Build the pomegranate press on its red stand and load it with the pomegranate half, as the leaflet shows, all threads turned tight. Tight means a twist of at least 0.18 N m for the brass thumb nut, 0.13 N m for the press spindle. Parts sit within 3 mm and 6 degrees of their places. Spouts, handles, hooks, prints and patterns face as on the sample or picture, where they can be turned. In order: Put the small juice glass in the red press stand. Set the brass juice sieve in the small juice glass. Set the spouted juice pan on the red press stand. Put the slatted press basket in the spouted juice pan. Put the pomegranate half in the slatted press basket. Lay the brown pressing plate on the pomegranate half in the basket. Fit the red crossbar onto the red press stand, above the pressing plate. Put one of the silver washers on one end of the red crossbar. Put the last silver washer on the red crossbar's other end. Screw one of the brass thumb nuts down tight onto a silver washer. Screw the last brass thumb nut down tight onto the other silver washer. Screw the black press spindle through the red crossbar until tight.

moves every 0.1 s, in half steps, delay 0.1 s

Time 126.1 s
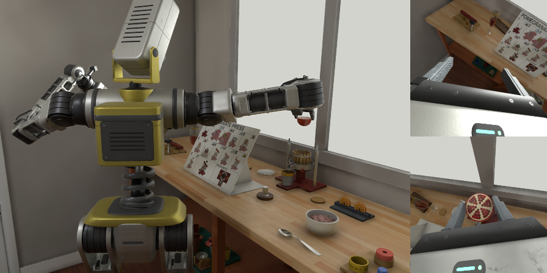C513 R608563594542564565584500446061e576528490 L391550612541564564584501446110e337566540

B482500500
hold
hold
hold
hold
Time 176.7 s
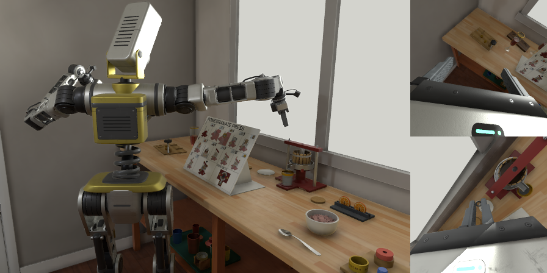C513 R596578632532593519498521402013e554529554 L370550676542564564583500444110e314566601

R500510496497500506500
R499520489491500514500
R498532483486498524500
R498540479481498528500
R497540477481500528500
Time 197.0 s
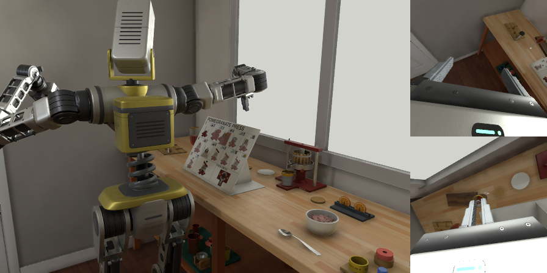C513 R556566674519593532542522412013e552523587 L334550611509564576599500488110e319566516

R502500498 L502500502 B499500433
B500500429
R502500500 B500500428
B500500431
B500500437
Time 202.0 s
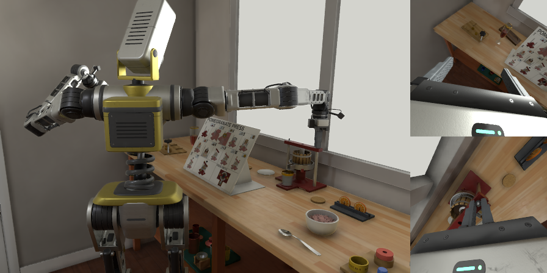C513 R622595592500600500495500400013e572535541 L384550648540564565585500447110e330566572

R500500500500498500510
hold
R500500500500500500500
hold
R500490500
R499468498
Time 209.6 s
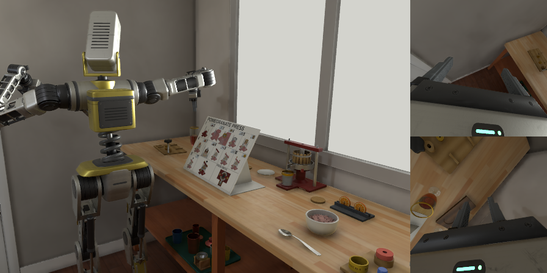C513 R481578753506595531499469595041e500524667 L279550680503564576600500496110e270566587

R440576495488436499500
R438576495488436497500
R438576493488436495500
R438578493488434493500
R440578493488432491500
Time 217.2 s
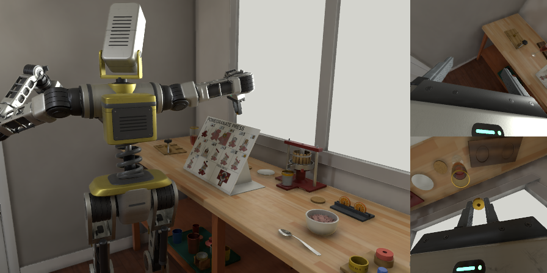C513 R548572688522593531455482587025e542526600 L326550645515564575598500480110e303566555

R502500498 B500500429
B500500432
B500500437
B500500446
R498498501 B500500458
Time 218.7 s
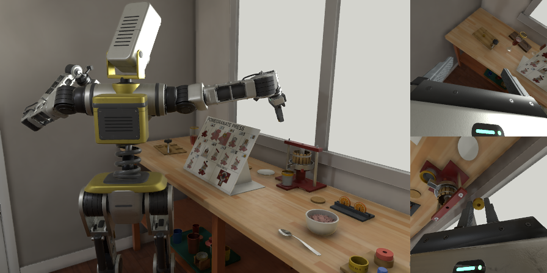C513 R591573636530593521487483598025e554526555 L366550674540564565585500447110e313566597

R528540479483484520500
R533544477481482521500
R533542477481480521500
R530538479482482518500
R524534481486486516500
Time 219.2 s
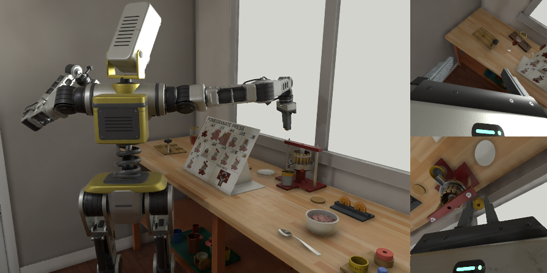C513 R598583630511599509474494596025e555533564 L366550674540564565585500447110e313566597

R517524485488490513500
R511514490492494506500
R506506495495496503500
hold
R500500500
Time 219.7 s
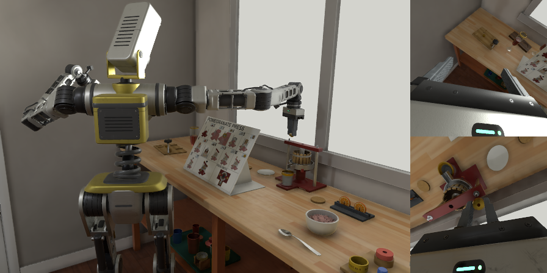C513 R603589627500600500466500594025e554541573 L366550674540564565585500447110e313566597

hold
hold
hold
hold
R494502496
R486502494
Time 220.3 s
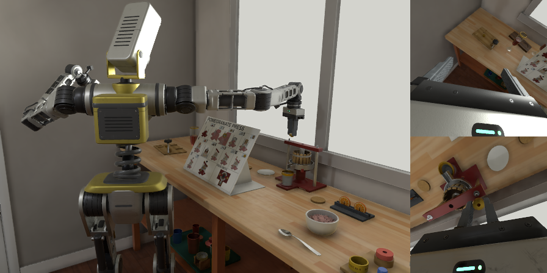C513 R602589627500600500466500594025e554541573 L367550674540564565585500447110e313566597

R485502492502500499500
R486502494
hold
R497500499
R500506500
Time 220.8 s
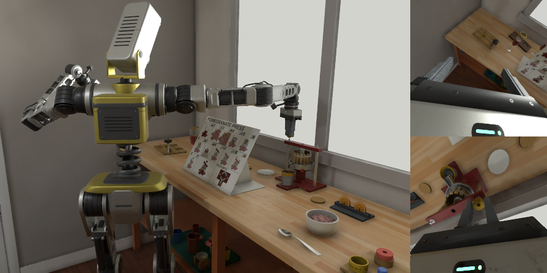C513 R599590625500600500466500594025e555536568 L366550674540564565585500447110e313566597

R500510500
R500512500
R500512500
hold
R500504500
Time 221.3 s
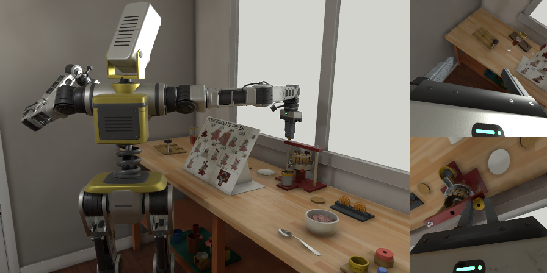C513 R599592625500600500466500594025e555536568 L366550674540564565585500447110e313566597

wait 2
R500504500500546500500
R500504500501592502500
R500504500501608502500
R500504500501610502500
R500504500501610502500
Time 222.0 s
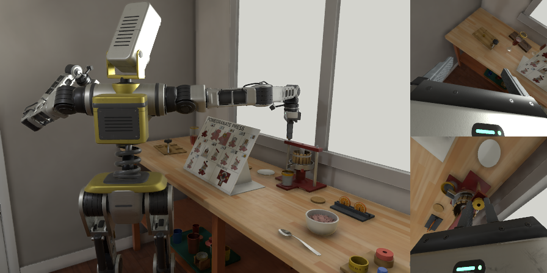C513 R599592625500600500519500598025e555536568 L366550674540564565585500447110e313566597

R500504500501610502500
R499504498501610502500
R499504498501610502500
R499504498501610502500
R499504498501612502500
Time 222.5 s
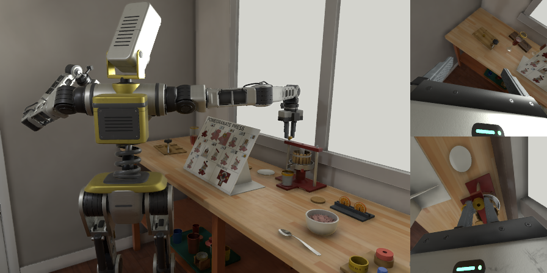C513 R599592625500600500594500534025e555536568 L366550674540564565585500447110e313566597

R499504498500612500500
R499504498498610501500
R499504498499610503500
R499504498501610502500
R497506499501610502500
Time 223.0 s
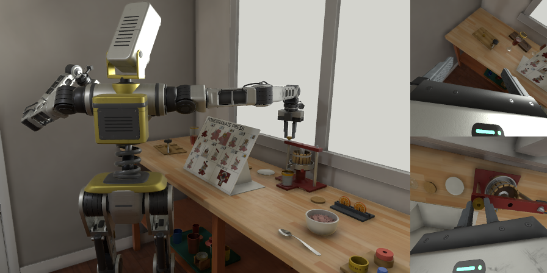C513 R599592625501600500577500436025e555536568 L366550674540564565585500447110e313566597

R497506499499610503500
R497506499501610502500
R497506499501610502500
R497506499502610504500
R497506499502610504500
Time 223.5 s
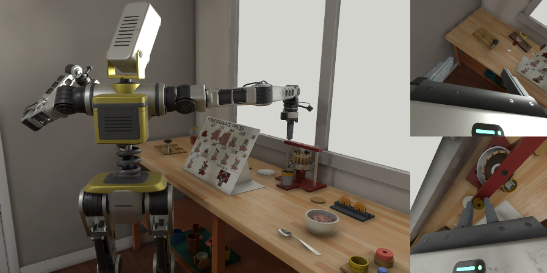C513 R600592625501600500484500401025e555536568 L366550674540564565585500447110e314566597

R497506499501610502500
R498506501501610502500
R498506501501610502500
R498506501501610502500
R498506501503610501500e503502496
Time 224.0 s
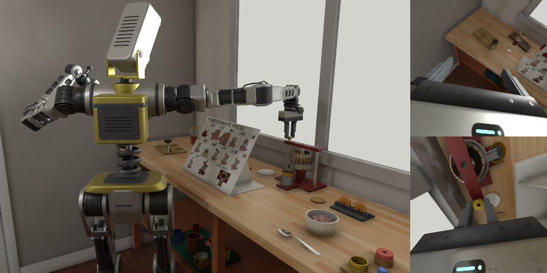C513 R599592625500600500407500463025e555536568 L366550674540564565585500447110e313566597

R498506501503602501500
R498506501501564502500
R498506501500524500500
hold
hold
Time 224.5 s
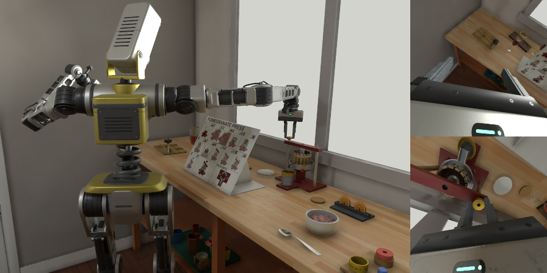C513 R599592625500600500405500532025e555536568 L366550674540564565585500447110e314566598

R500500500
hold
hold
hold
R500500500500500500510
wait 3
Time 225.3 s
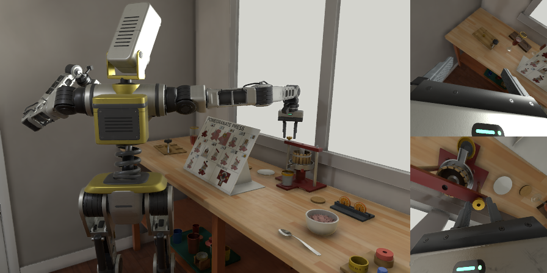C513 R599592625500600500405500532035e555536568 L366550674540564565585500447110e314566598

R500500500500496500500
R500502500500462500500
R498504501500420500500
R498504501500398500500
R500502500500394500500
R500500500500392500500
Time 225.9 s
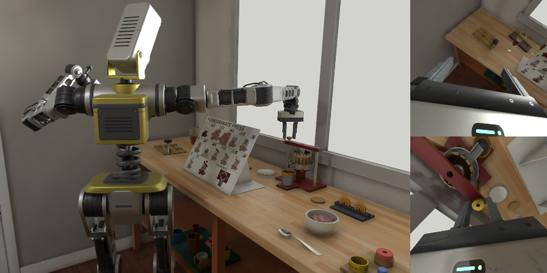C513 R599593625500600500402500482035e555536568 L367550674540564565585500447110e314566598

R500500500500392500500
R500500500499392498500
R500500500499392498500
R500500500500392500500
R500500500500392500500
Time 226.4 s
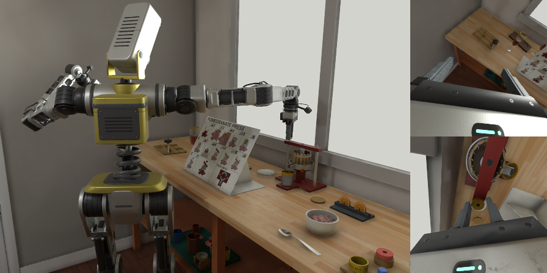C513 R599593625500600500464500407035e555536568 L366550674540564565585500447110e314566598

R501500502500392500500
R501500502500392500500
R500500500500392500500
R500500500502392499500
R500500500502392499500
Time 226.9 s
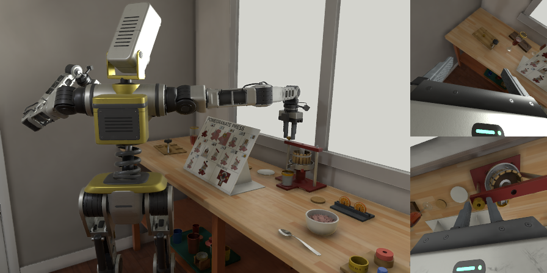C513 R599593625500600500561500421035e555536568 L366550674540564565585500447110e314566598

R500500500500392500500
R500500500500392500500
R500500500500392500500
R502500499499392498500
R500500500499392498500
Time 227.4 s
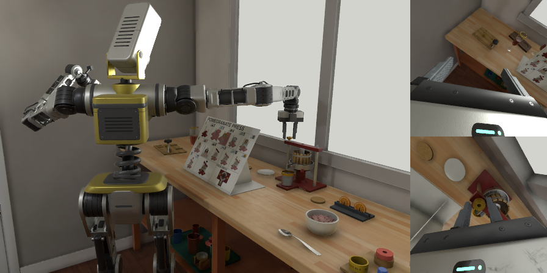C513 R599593625500600500599500512035e555536568 L367550674540564565585500447110e314566598

R500500500500392500500
R500500500500392500500
R500500500500392500500
R500500500500392500500
R500500500500392500500
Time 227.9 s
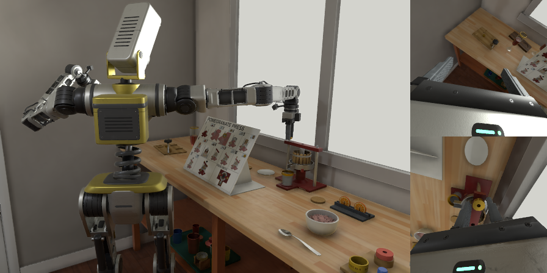C513 R599593625500600500541500591035e555536568 L366550674540564565585500447110e314566598

R500500500500392500500
R500500500500392500500
R500500500500394500500
R500500500500428500500
R499500498500472500500
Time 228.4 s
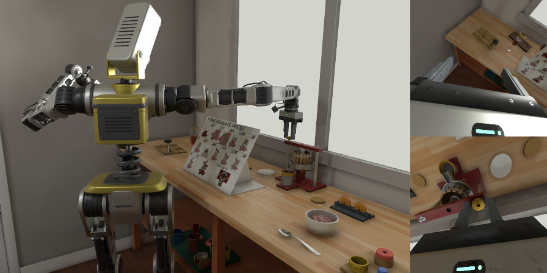C513 R599593625500600500444499583035e555536568 L366550674540564565585500447110e314566598

hold
R500500500
R500502500500500500479
hold
hold
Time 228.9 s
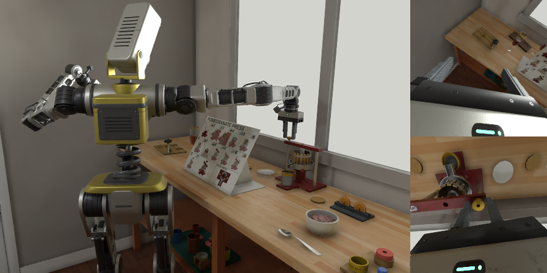C513 R599593625500600500434499575030e555536568 L366550674540564565585500447110e314566598

hold
R500500500500504500500
R500500500500538500500
R500500500500580500500
R500500500500602500500
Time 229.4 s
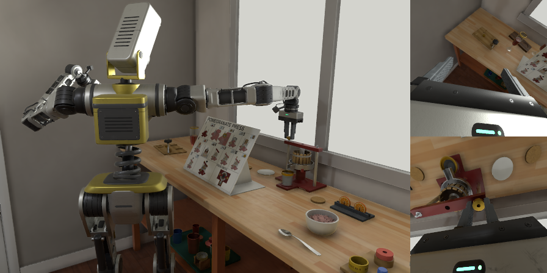C513 R599593625500600500451500587025e555536568 L366550674540564565585500447110e314566598

R500500500500608500500e502506499
R500500500500608500500
R500500500500608500500
R500500500500608500500
R500500500501608502500
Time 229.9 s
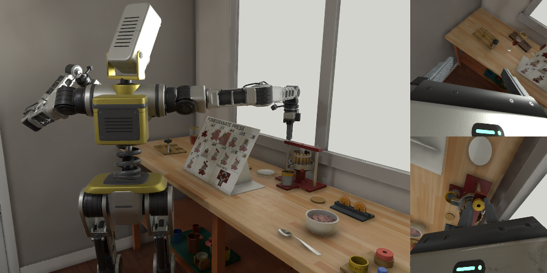C513 R599593625500600500548499588025e555536568 L366550674540564565585500447110e314566598

R500500500501608502500
R499500498501608502500
R499500498501608502500
R499500498501610502500
R499500498501610502500
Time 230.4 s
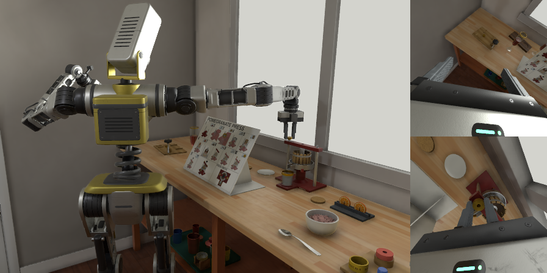C513 R599593625500600500600500504025e555536568 L367550674540564565585500447110e314566598

R497500499501608502500
R497500499501608502500
R497500499501608502500
R497500499501608502500
R497500499501608502500
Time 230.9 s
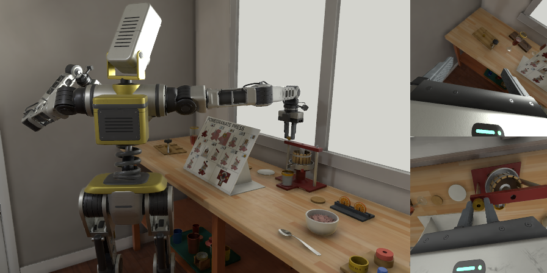C513 R600593625501600500555500416025e555536568 L367550674540564565585500447110e314566598

R497500499501608502500
R497500499501608502500
R497500499503608501500
R496500500503608501500
R496500502503608501500
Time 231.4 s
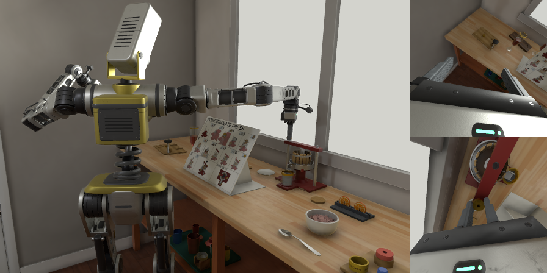C513 R600593625500600500457500410025e555536568 L367550674540564565585500447110e314566598

R496500502503608501500
R498500501503608501500e503504496
R498500501503608501500
R498500501503608501500
R498500501502606499500
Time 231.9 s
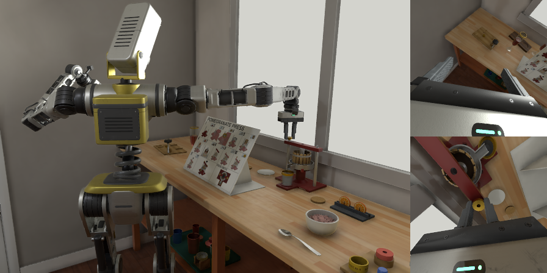C513 R599593625500600500400500490025e555537568 L367550674540564565585500447110e314566598

R498500501500572500500
hold
R499500503502504499500
hold
hold
R498500501500500500510
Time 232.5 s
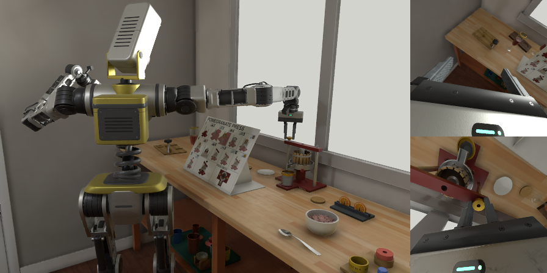C513 R599593625500600500405500532025e555536568 L367550674540564565585500447110e314566598

hold
R501500502502496499500
R503500501502462499500
R502500499500420500500
R500500500500398500500
